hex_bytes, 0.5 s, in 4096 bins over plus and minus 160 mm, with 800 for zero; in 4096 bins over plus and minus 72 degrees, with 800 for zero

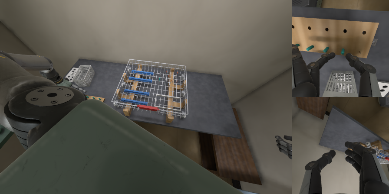R 617 467 63, -13 77 63, -91 16 -38, 25, tips 0 -22 145, 23 20 147, 0 21 146, -23 20 147. L -598 671 457, 10 99 -2, -98 10 18, 27, tips 0 23 145, 23 -103 129, 0 -21 146, -23 -100 132. Base. Camera 734, 0 85 53, 100 0 0

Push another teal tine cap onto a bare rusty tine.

800800800800800800CD38008008008008008008008008008008008008108238E28067F87FAFD18007987E18008058048008917D680082081F800800800
